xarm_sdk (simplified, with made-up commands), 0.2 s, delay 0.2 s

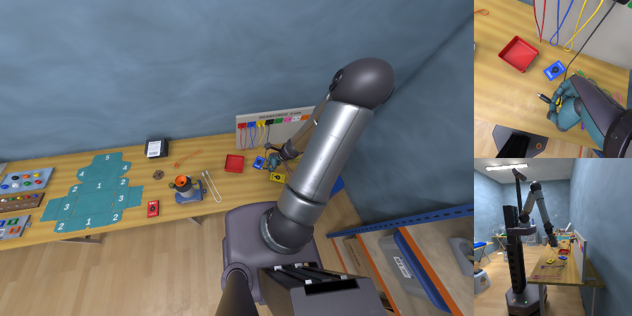R 368 -59 147, -43 31 -85, 88 -7 -47, 0, tips 18 39 107, 19 52 108, 6 46 61, -10 44 55, -23 42 50. Base. Camera 9 146 902, 51 -5 -86, -10 -99 0
arm.set_servo_cartesian([368.5, -59.2, 146.6, -150.7, -14.0, 77.9])
arm.set_gripper_position(0)
arm.move_thumb(17.7, 39.5, 106.7)
arm.move_index(19.1, 51.7, 108.1)
arm.move_middle(6.3, 45.7, 61.2)
arm.move_ring(-9.9, 43.5, 54.5)
arm.move_little(-22.6, 42.3, 49.7)
base.move(0.0, 0.0, 0.0)

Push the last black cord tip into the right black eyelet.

arm.set_servo_cartesian([407.2, -90.1, 188.5, -143.1, -11.6, 43.1])
arm.move_thumb(19.7, 55.0, 97.0)
arm.move_index(22.3, 37.6, 98.4)
arm.move_middle(6.2, 45.1, 62.1)
arm.move_ring(-10.0, 43.9, 55.4)
arm.move_little(-21.7, 42.3, 50.8)
base.move(-0.1, 0.1, 0.0)
